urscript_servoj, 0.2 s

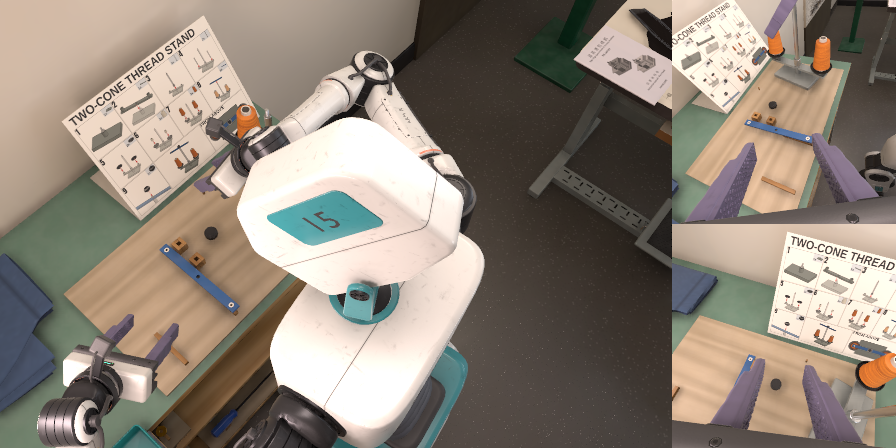R joints 88 36 -68 127 -118 103 78, 483 -117 311, 63 3 -78, 5 -100 0, 48. L joints 24 50 9 131 -80 94 -17, 376 183 305, 28 -70 -66, -93 -36 -1, 70. Torso joints 394. Base. Camera -78 318 1334, 25 -41 -88, -84 -54 1
servoj([1.5436, 0.6350, -1.1908, 2.2096, -2.0665, 1.7959, 1.3661]) # right
rq_move(160) # right
servoj([0.4162, 0.8796, 0.1510, 2.2895, -1.3975, 1.6355, -0.2941]) # left
rq_move(116) # left
set_torso([0.394])
set_base([0.000, 0.000, 0.0000])

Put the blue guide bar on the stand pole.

servoj([1.6009, 0.5163, -1.4133, 2.2199, -2.1366, 1.7824, 1.6463]) # right
servoj([0.4052, 0.8766, 0.1548, 2.2913, -1.4021, 1.6331, -0.3002]) # left
set_torso([0.397])
set_base([0.000, 0.000, 0.0004])
